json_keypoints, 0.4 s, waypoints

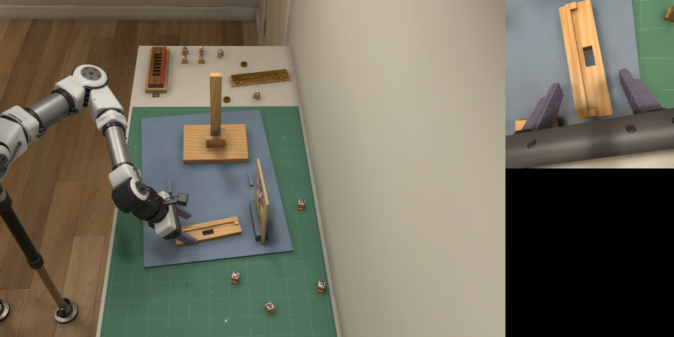R 676 35 60, 56 16 -81, 28 -96 0, 74. Base. Camera 803 -699 1182, 3 65 -76, 100 1 5
{"arm": {"points": [609.6, 15.4, 157.8, 663.3, 79.8, 59.9, 689.6, -10.2, 60.1]}, "base": [0.0, 0.0, 0.000]}

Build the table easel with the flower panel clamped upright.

{"arm": {"points": [615.4, 21.0, 122.5, 669.1, 85.3, 24.5, 695.5, -4.7, 24.8]}, "base": [-0.2, -0.2, 0.000]}
